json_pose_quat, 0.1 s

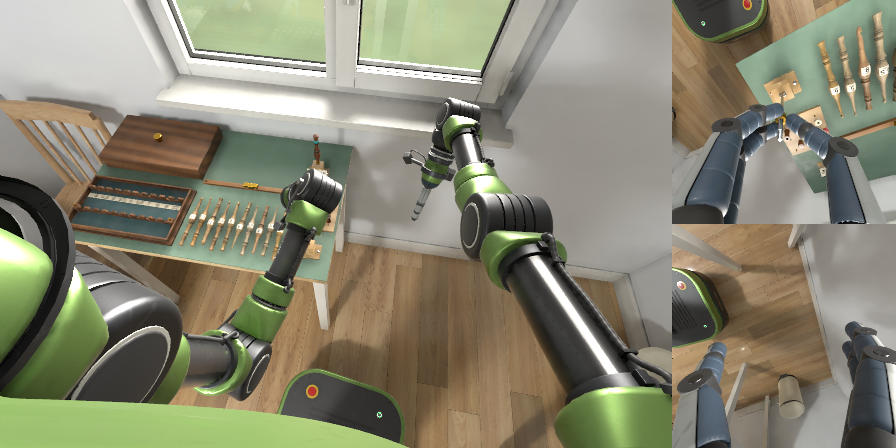R 680 -56 166, 9 1 -100, 99 -14 9, 126, tips 0 -75 146, 12 74 147, -12 74 147. L 490 231 152, 2 -1 -100, 39 92 0, 2, tips 0 10 146, 12 -9 147, -12 -8 147. Camera 100 20 913, 48 15 -86, 29 -96 0
{"right": {"position": [0.680, -0.056, 0.166], "rotation": [0.025, 0.755, 0.654, 0.039], "gripper": 0.126, "thumb": [0.000, -0.075, 0.146], "index": [0.012, 0.074, 0.147], "middle": [-0.012, 0.074, 0.147]}, "left": {"position": [0.490, 0.231, 0.152], "rotation": [0.011, 0.197, 0.980, -0.003], "gripper": 0.002, "thumb": [0.000, 0.010, 0.146], "index": [0.012, -0.009, 0.147], "middle": [-0.012, -0.008, 0.147]}}

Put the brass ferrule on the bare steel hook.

{"left": {"position": [0.489, 0.232, 0.131], "rotation": [0.075, 0.196, 0.978, -0.013], "gripper": 0.000, "thumb": [0.000, 0.008, 0.145], "index": [0.012, -0.007, 0.146], "middle": [-0.012, -0.006, 0.146]}}
